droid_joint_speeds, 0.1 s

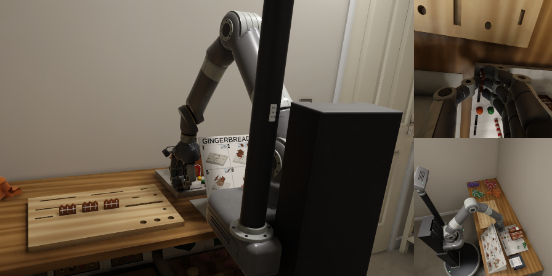R joints -11 34 -1 110 -9 35 -9, 592 95 57, 10 1 -100, 98 18 10, 3, tips 0 -16 176, 30 10 177, 0 10 178, -30 9 178. Torso joints 804. Base. Camera -630 497 594, 90 -36 -26, -35 -93 7

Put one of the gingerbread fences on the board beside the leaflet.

[-0.01, 0.02, 0.00, -0.02, 0.00, 0.00, 0.01, 1.00, 0.000, 0.000, 0.000, 0.000, 0.000, 0.000, 0.000, 0.000, 0.000, 0.000, 0.000, 0.000, -0.001, 0.000, 0.000, 0.00]
